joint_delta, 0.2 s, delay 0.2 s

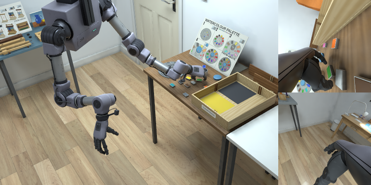R joints 1 13 107 -11 -97 96, 439 -401 128, 25 23 -94, -2 -97 -24, 96, tips 15 -12 123, 26 105 124, 5 106 125, -16 106 122, -40 102 103. L joints 29 5 35 -59 -42 45, 606 439 26, -9 57 -82, -95 -31 -11, 33, tips 15 -13 124, 23 -79 126, 5 -44 74, -11 -40 66, -27 -38 59. Torso joints 634. Base. Camera 1190 -1264 1307, -43 67 -61, 87 48 -8

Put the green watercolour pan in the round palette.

Rt500500500i500500500m500500500r500500500l500500500 L509502463473516543490t500493500i499508500m500500500r500500500l500500500 B500500500
